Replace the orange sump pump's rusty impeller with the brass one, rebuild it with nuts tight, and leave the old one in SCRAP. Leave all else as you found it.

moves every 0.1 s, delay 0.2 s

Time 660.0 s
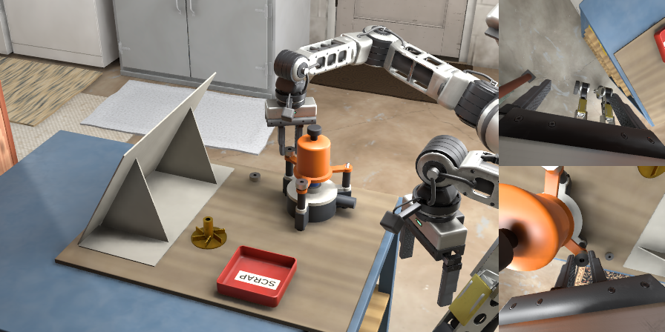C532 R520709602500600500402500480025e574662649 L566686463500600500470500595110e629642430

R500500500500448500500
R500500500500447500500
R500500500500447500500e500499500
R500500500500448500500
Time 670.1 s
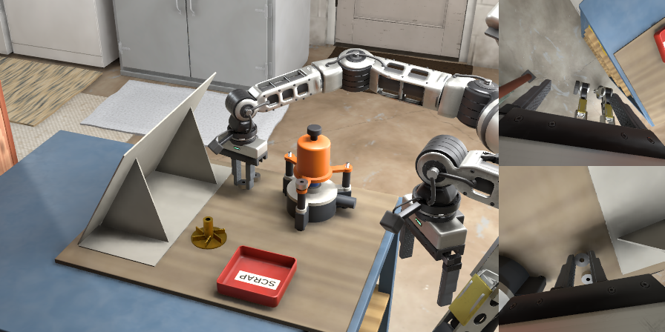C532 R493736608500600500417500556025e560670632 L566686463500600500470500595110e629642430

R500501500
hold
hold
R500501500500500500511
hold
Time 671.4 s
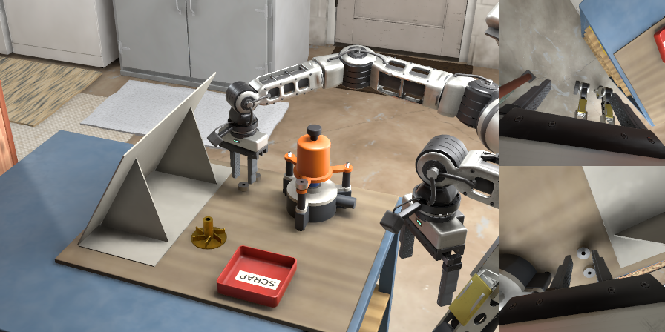C532 R493728606500600500421500561036e560668632 L566686463500600500470500595110e629642430

R515473468500548500500e501483495
R517475467500551500500
R519474468500552500500
R521474470500552499500
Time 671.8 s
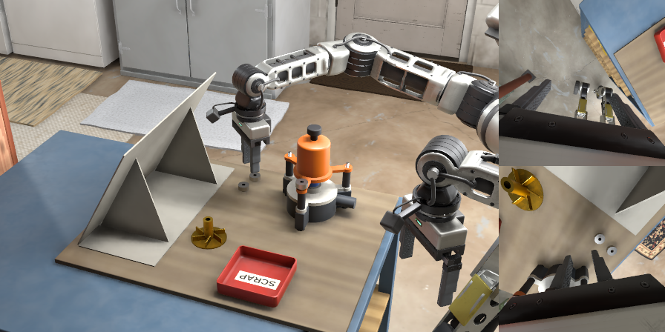C532 R498713595499600500470500595036e561660631 L566686463500600500470500595110e629642430

R523475472500552499500
R525475473500552500500
R526476474500552500500e505481496
R527480476499552500500e506480496
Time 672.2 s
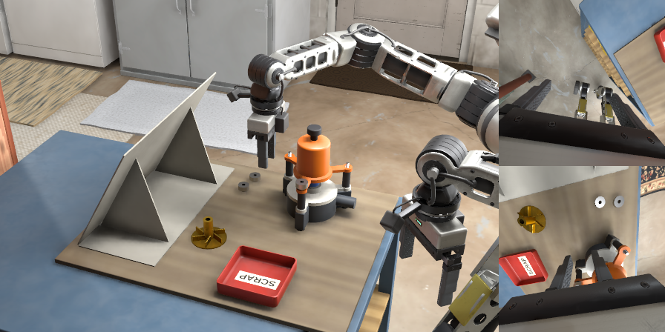C532 R508702581500600500546500589036e562653629 L566686463500600500470500595110e629642430

R528491478500551500500
R529505480500550499500
R523515485499540499500
R514521492499524500500
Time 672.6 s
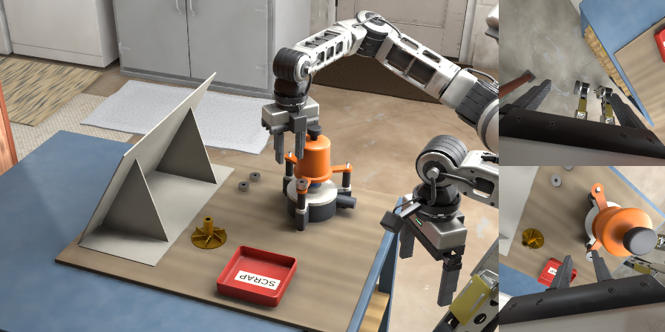C532 R520696571499600501595500532036e564646627 L566686463500600500470500595110e629642430

R506519497500510500500
R501511499500503499500
R500504499
hold
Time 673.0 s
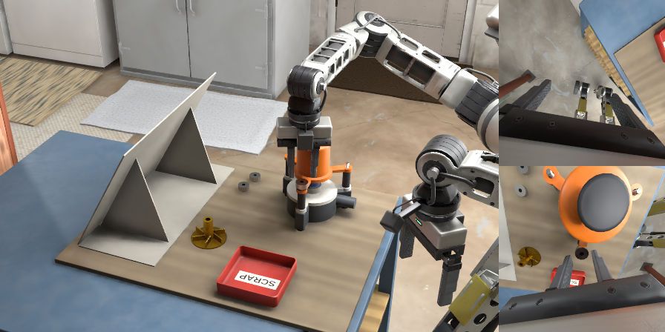C532 R525703568500600500600500501036e564646628 L566686463500600500470500595110e629642430

R500500500
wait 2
R500507500
R500514500
R499514501
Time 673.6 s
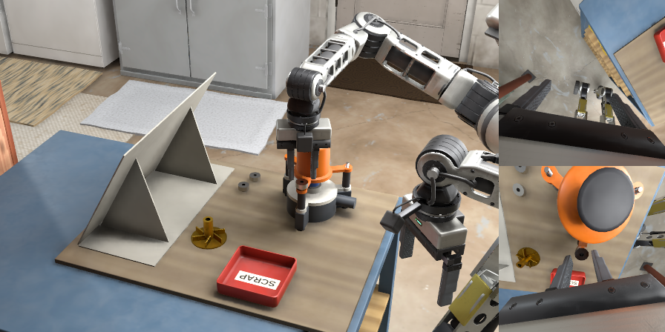C532 R525704567500600500600500501036e564647628 L566686463500600500470500595110e629642430

R499509500
R500504500
hold
hold
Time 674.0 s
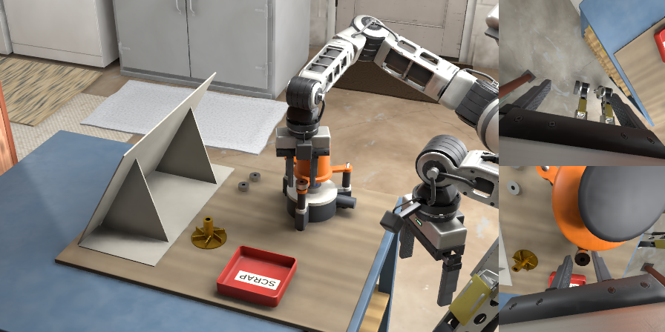C532 R525709567500600500600500501036e563649628 L566686463500600500470500595110e629642430

hold
R500500500500500500464
hold
hold
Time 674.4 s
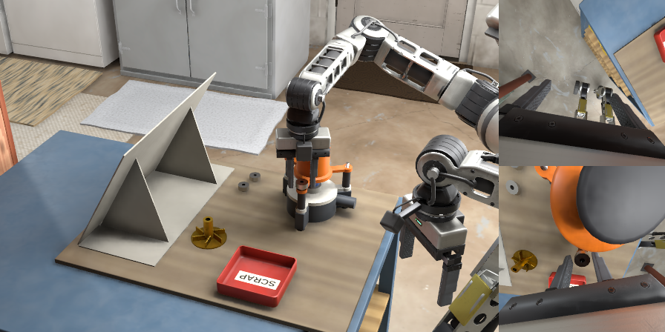C532 R525709568500600500600500501033e563649628 L566686463500600500470500595110e629642430

hold
R500500500500489500500
R500500500500468500500
R500500500500454500500e499502500
R500500500500450500500
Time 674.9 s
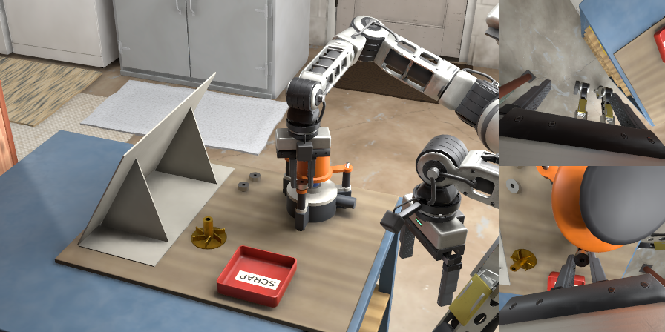C532 R525709568500600500600500507025e563649628 L566686463500600500470500595110e629642430

R500500500500449500500
R500500500500449500500
R500500500500449500500
R500500500500449500500
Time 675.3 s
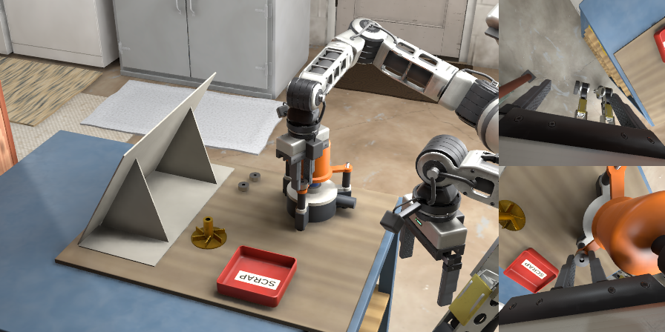C532 R525709568500600500570500572025e562651629 L566686463500600500470500595110e629642430

R500500500500449500500e500502501
R500500500500449500500
R500500500500449500500
R500500500500450500500
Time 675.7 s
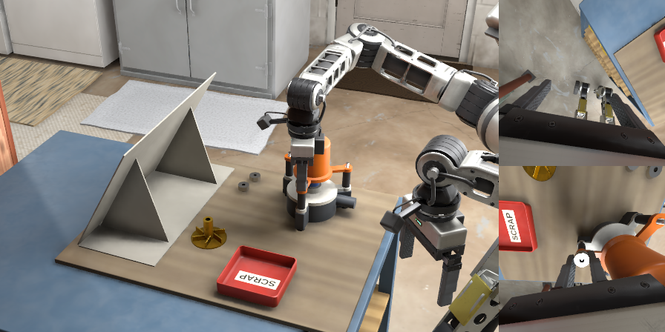C532 R525709567500600500500500600025e562653629 L566686463500600500470500595110e629642430

R500500500500450500500
R500500500500449500500e500502501
R500500500500449499500
R500500500500449499500
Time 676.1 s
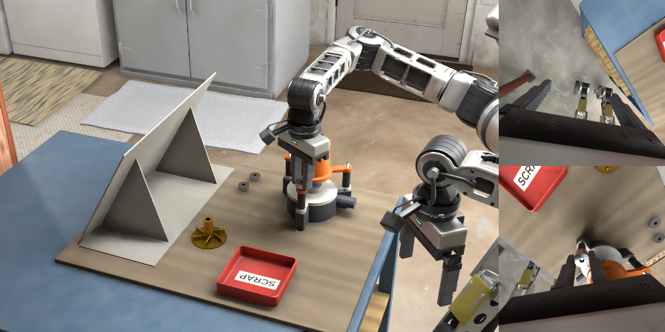C532 R525709567500600500431500572025e561656630 L566686463500600500470500595110e629642430

R500500500500449500500
R500500501500449500500
R500500501500449499500e499503500
R500500500500449499500
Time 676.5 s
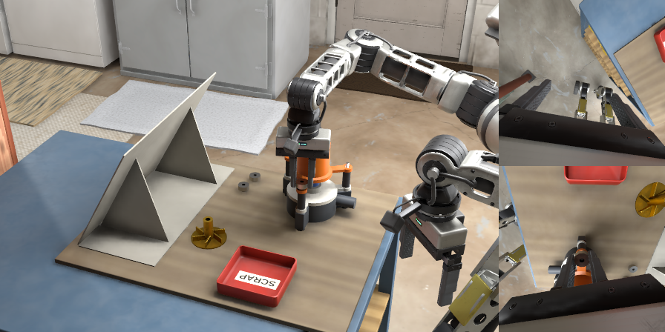C532 R525709567500600500400500504025e561657630 L566686463500600500470500595110e629642430

R500500500500450500500
R500500500500450500500e500501500
R500500500500449500500
R499500500500449500500
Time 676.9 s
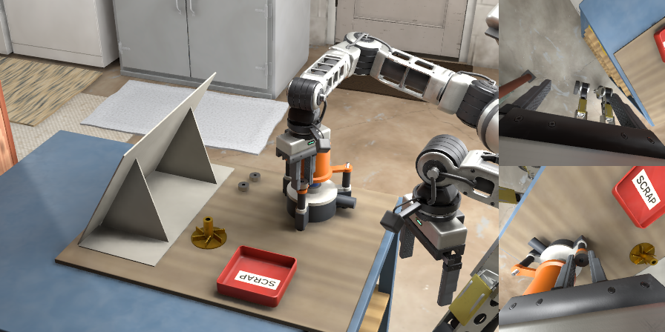C532 R525709567500600500425500434025e561659630 L566686463500600500470500595110e629642430

R499500500500449500500
R499500500500449500500
R499500500500461500500
R499500500500481500500
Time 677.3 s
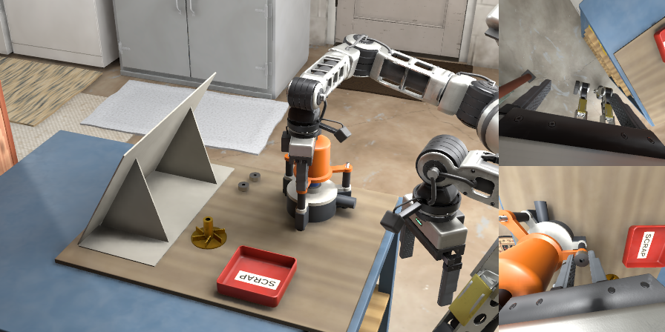C532 R525709567500600500492500400025e560660630 L566686463500600500470500595110e629642430

hold
hold
R499500500500501500511
hold
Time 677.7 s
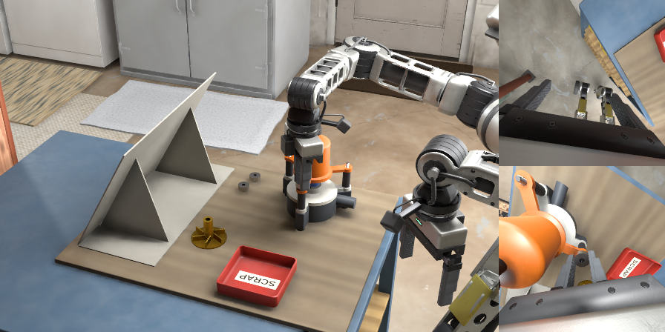C532 R525709567500600500528500404025e560662630 L566686463500600500470500595110e629642430

R500500500
hold
R501500500500503500500e500496499
R500500500500521500500e501495500
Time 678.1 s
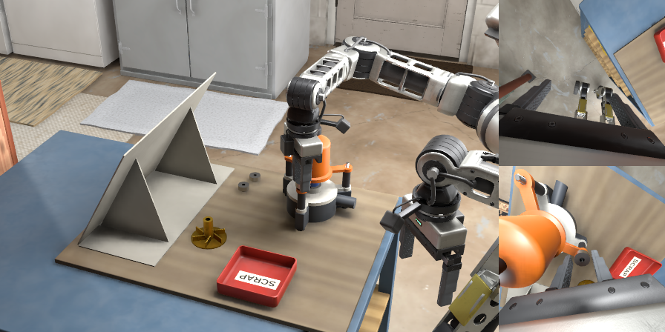C532 R525709568500600500528500404036e560661630 L566686463500600500470500595110e629642430

R500500500500541500500
R500500500500551500500
R500500500500552500500
R500500500500552500500e501494499
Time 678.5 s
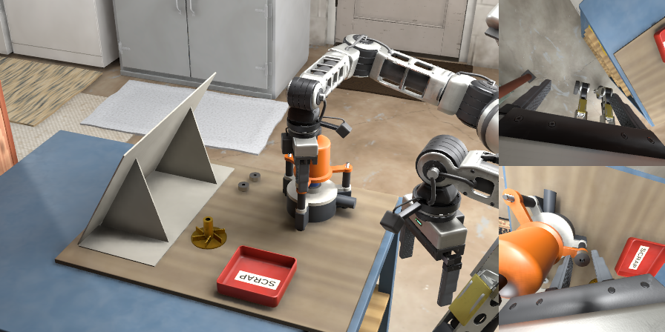C532 R525709568500600500497500400036e560660630 L566686463500600500470500595110e629642430

R500500500500552500500
R500499500500552500500
R500500500500552500500
R500500500500552500500
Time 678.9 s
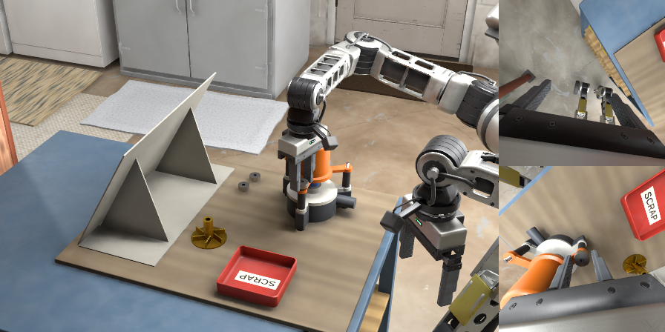C532 R525709568500600500427500432036e561658630 L566686463500600500470500595110e629642430

R500500500500552500500e501494499
R500500500500552500500
R500500500500552500500
R500500500500552500500
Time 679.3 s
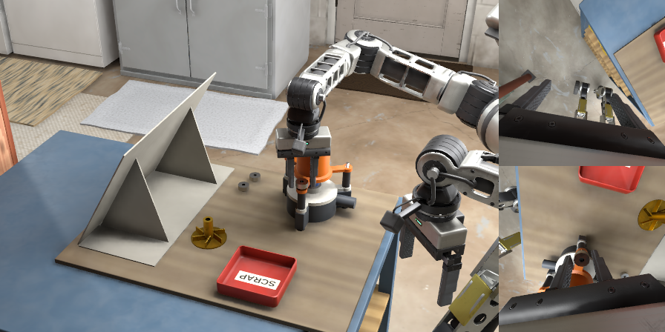C532 R525709568500600500400500504036e561657630 L566686463500600500470500595110e629642430

R500500500500552500500e502494500
R500500500500552500500
R500500500500552500500
R500500500500552500500
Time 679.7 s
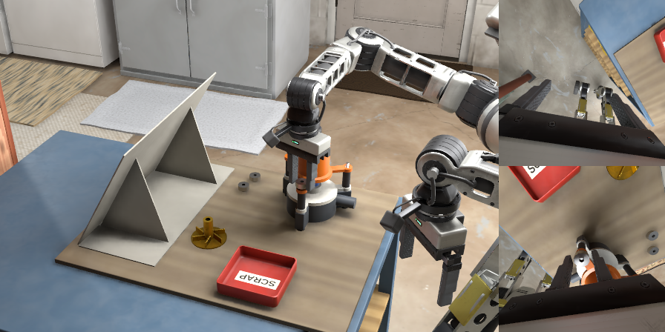C532 R525709568500600500432500573036e561655630 L566686463500600500470500595110e629642430

R500500500500551500500
R500500500500551500500e502493499
R500500500500552500500
R500500500501552500500
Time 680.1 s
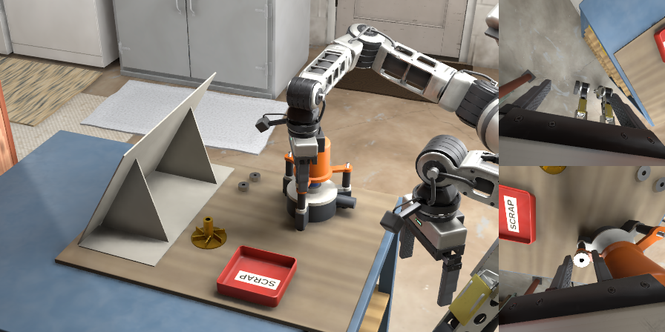C532 R525709568500600500503500600036e562654630 L566686463500600500470500595110e629642430

R500500500501552500500
R500499499500552500500
R500500500500548500500e503492499
R500501501500530500500
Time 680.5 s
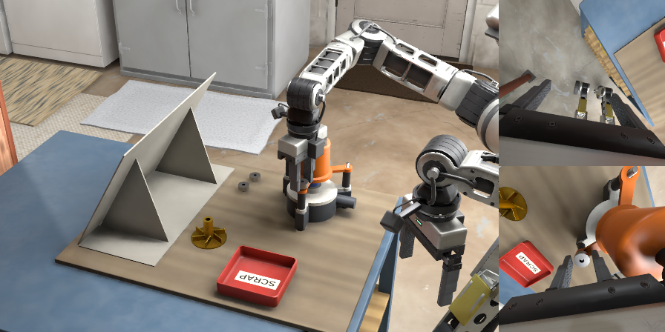C532 R525709568500600500573500568036e562651629 L566686463500600500470500595110e629642430

R500500500500511500500
hold
R500500500
R500500500500500500464
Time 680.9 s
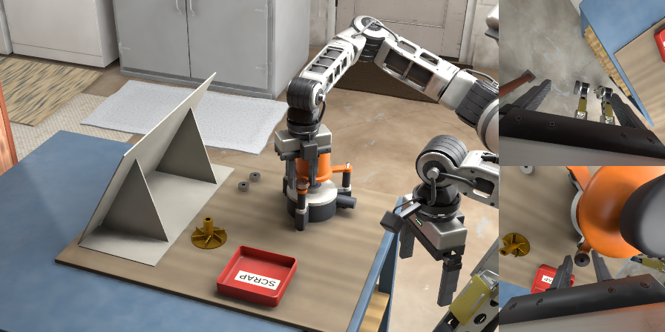C532 R525709568500600500596500528036e563649628 L566686463500600500470500595110e629642430

hold
hold
hold
hold
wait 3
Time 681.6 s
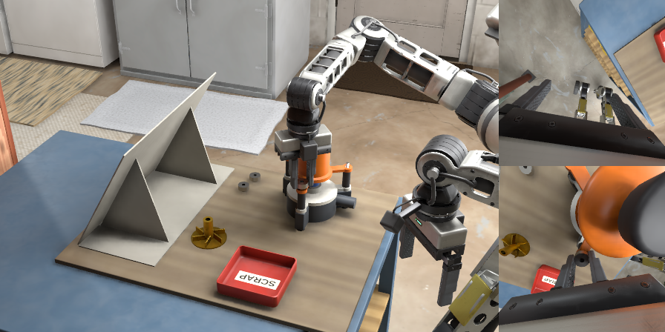C532 R525709567500600500596500528025e563649628 L566686463500600500470500595110e629642430

R500500500500496500500
R500500500500478500500
R500500500500459500500
R500500500500450500500
R500500500500448500500
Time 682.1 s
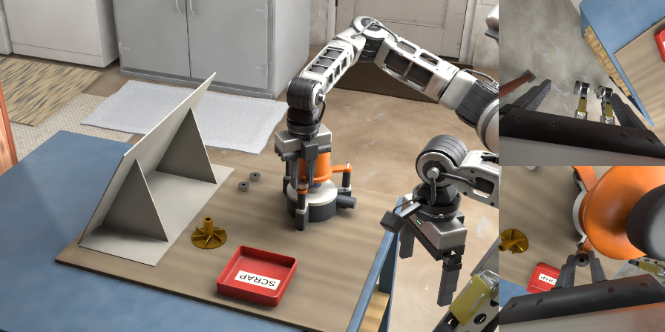C532 R525709567500600500591500541025e563650629 L566686463500600500470500595110e629642430

R500500500500448500500
R500500500500448500500e499502500
R500500500500448500500
R500500500500448500500
